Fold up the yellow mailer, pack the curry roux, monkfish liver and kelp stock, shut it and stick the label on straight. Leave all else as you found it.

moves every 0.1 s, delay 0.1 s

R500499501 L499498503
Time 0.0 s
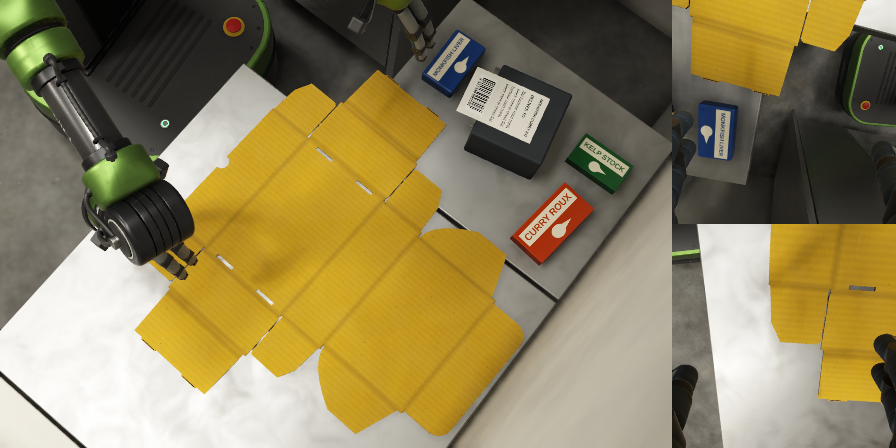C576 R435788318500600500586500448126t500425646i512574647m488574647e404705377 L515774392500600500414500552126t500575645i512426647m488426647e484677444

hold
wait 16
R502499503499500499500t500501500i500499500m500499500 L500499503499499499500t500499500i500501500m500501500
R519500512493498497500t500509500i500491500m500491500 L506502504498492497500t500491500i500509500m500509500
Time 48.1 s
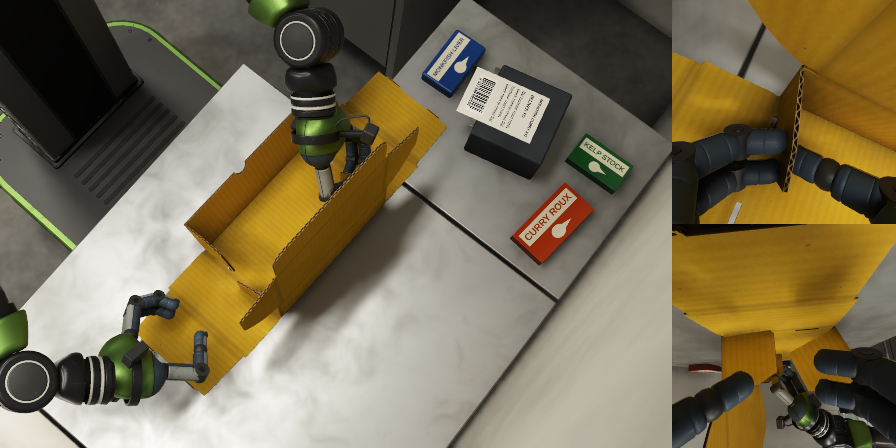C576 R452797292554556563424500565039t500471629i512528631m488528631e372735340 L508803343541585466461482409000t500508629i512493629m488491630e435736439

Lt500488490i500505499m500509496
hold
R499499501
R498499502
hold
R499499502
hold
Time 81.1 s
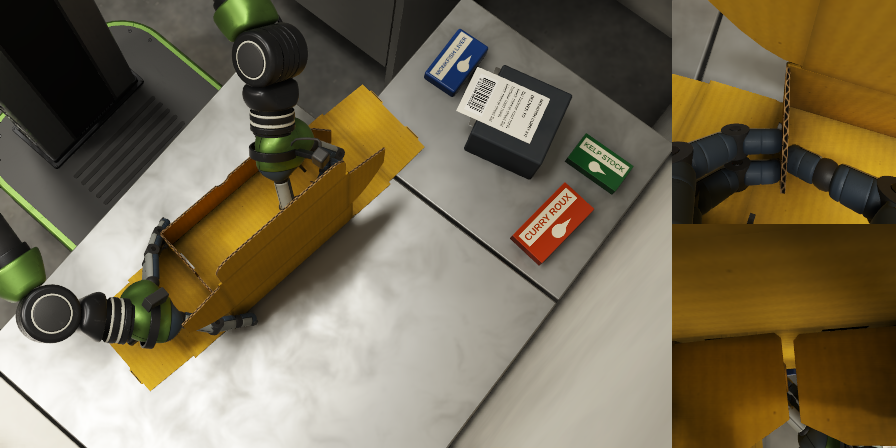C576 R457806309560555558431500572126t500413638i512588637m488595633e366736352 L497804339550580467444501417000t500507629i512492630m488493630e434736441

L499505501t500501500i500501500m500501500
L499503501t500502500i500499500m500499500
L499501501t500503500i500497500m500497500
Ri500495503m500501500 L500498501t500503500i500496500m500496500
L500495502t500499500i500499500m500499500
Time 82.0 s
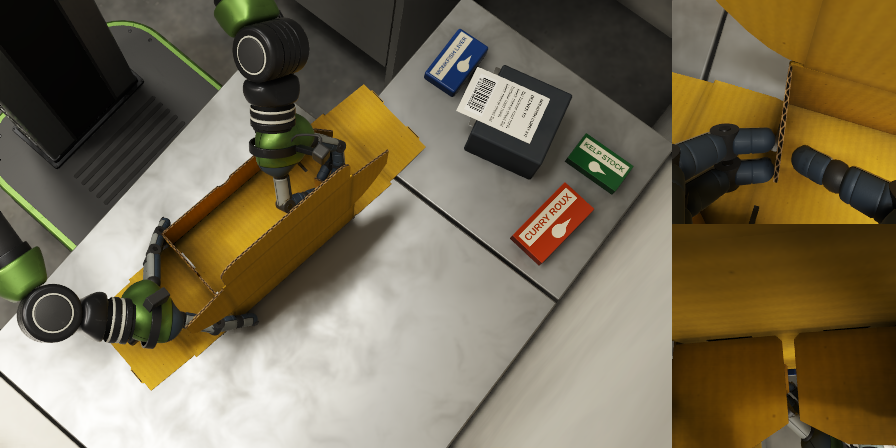C576 R457806309560556558431500572126t500413638i512588638m488597632e366736352 L497801340549581468443501418017t500517629i512483630m488484630e433736443

Rt500507503i500491504m500498501 L495459528i500489504
Rt500507504i500491505m500492505 L493456535501501499500
R502500497500499500500t500507504i500490505 L488463536505509499500
R505500492500498500500t500508504i500489506m500493505 L481475532510518498500t500501500
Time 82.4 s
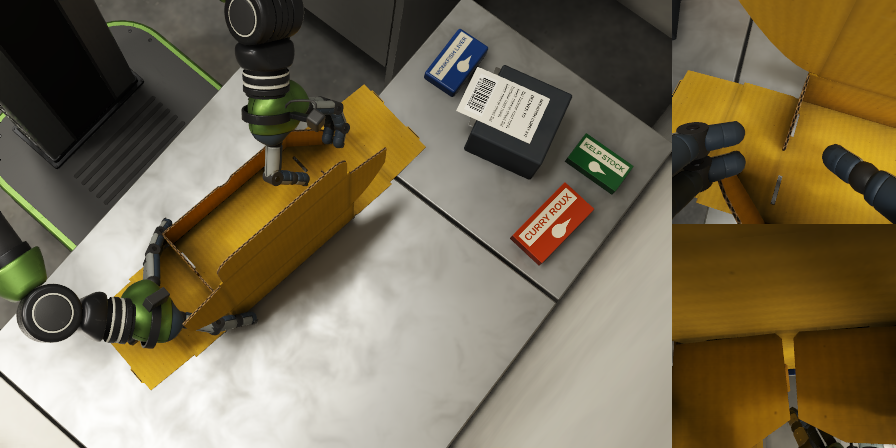C576 R457806309560556558431500572126t500415639i512587638m488592635e366736352 L495787350549581467442502418053t500536634i512465635m488466635e425735452

R508500488500496500500t500510505i500488506m500493504 L475489527515527497500m500499500
R510500486500496500500 L470500522518532497500
R510500486500495500500 L468506520520535497500
R510501486500496500500 L466508519520536497500
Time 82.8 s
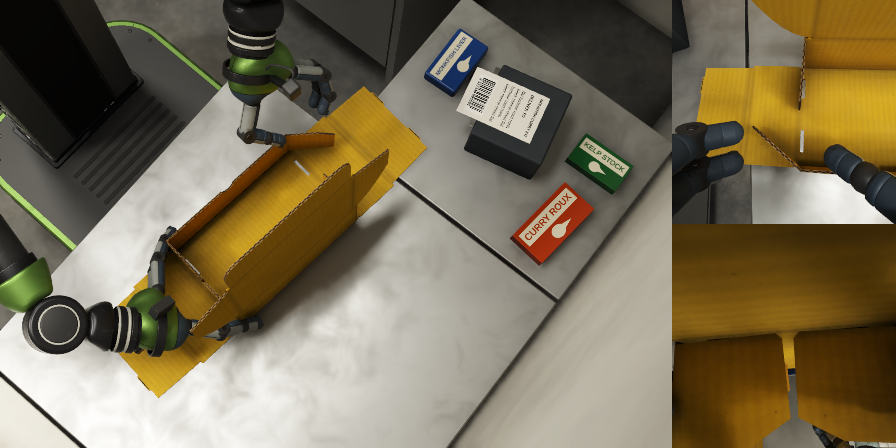C576 R460806306558555560428500569126t500416639i512587639m488591636e370736346 L486783359542585468422515440054t500536634i512465635m488465635e423734455

R509501486499496500500t500510505i500486507m500493504 L466508519520537497500
R508500487499496500500 L467508518519535497500
R506500491t500512505i500484507m500492504 L477506513514525498500
R504500495500498500500 L487503507508514499500
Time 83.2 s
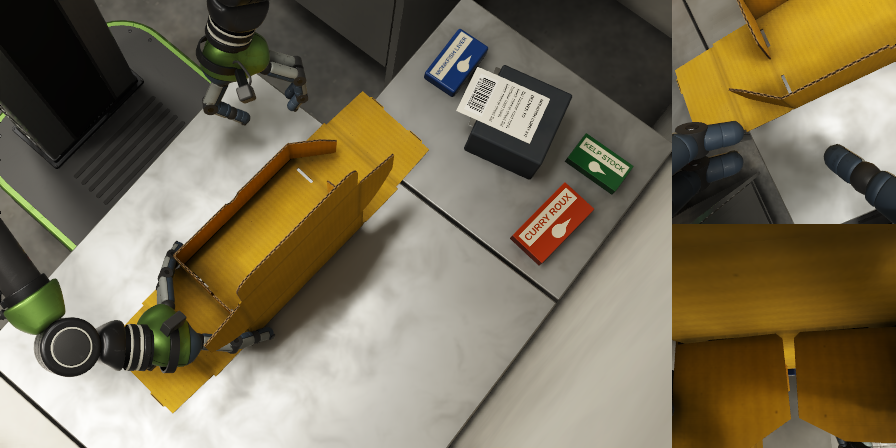C576 R462806302555556562425500566126t500416640i512587639m488590636e374735341 L476786364533590471407527475055t500536634i512465635m488465635e424734455

Rt500513506i500483508m500491505
Rt500514506i500482508
R499500501
Rt500516507i500481508m500490506
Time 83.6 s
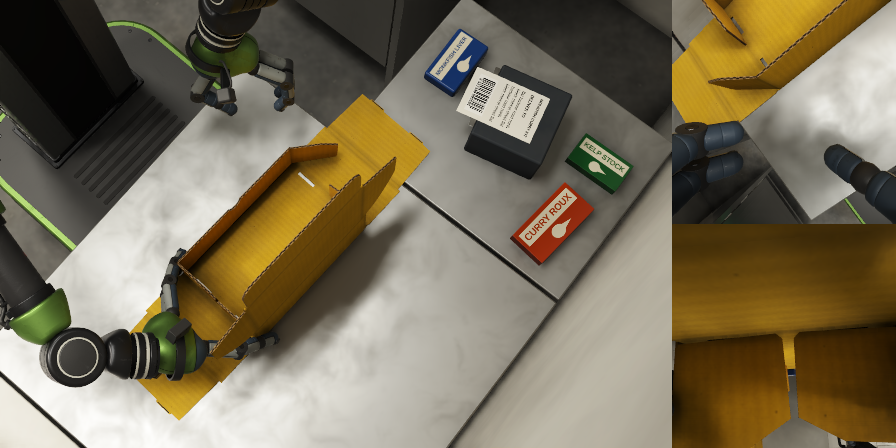C576 R464806301554556563424500565126t500416640i512586639m488589636e376735339 L473787366531592474405529489055t500536634i512465635m488465635e425734454

L501509500500498501500
L503525499499494503500
L505539498499491504500
L506547497498489505500
L511543496498491504500
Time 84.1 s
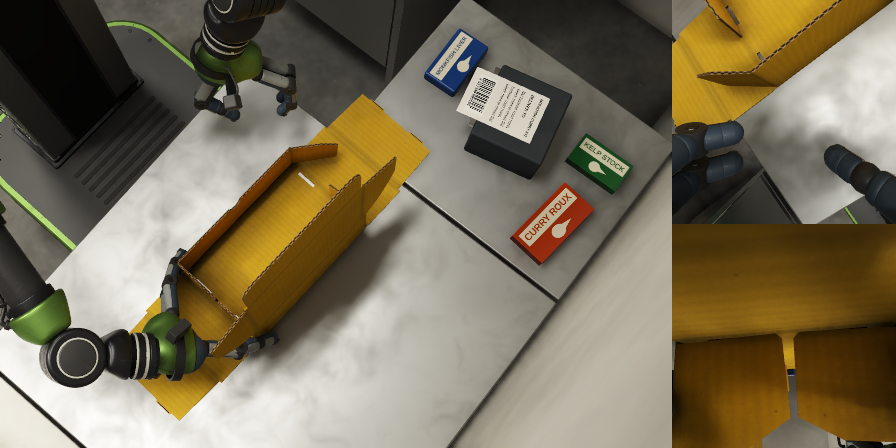C576 R464806301554556563424500565126t500416640i512586639m488589636e376734339 L474795365529592475405525483055t500536634i512465635m488465635e426735453

L519531493499496502500
L525517489500502500500t500502502i500498502m500498502
L528507484502507499500
L525502479504512497500t500498499i500501500m500501500
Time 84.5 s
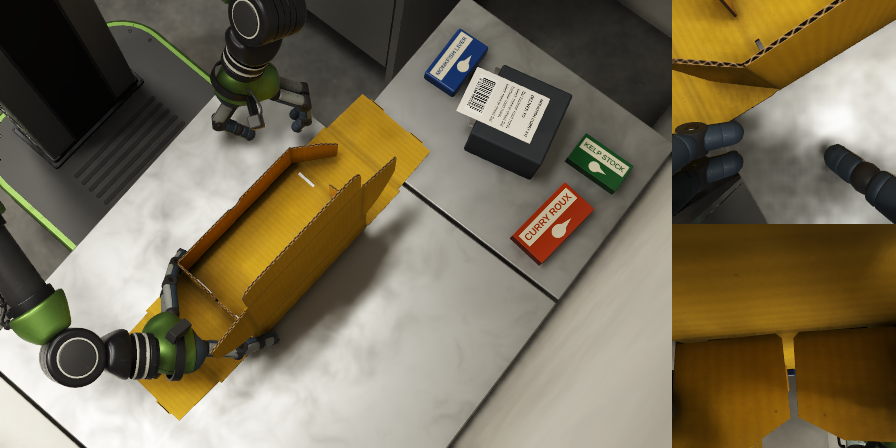C576 R464806301554556563424500565126t500416640i512586639m488589636e376734339 L481805362528593475405523479057t500537635i512463636m488463636e430736446

Rt500515506i500480508m500490505 L520501474505516496500t500494498i500505498m500505498
L512502472506520494500t500497496i500504496m500504496
L503504472506523494500t500490496i500510495m500510495
L495504475507524493500t500490496i500510496m500510496
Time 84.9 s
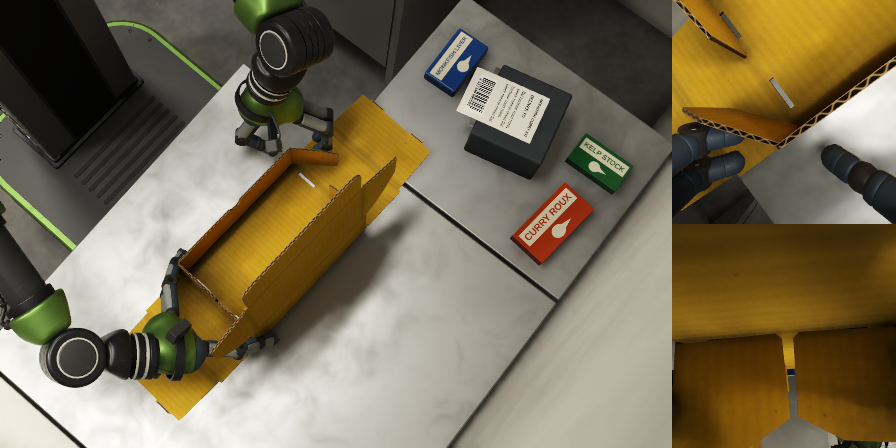C576 R464806300554556563424500565126t500416639i512586639m488588637e376735339 L487806354528593476404528498049t500533632i512467634m488467634e438736435

L490502480507524494500t500491498i500509498m500510498
L487501483507524494500t500494499i500496500m500506499
L485500486508525493500t500495500m500505500
L484499488507525493500t500499499i500503498m500501499
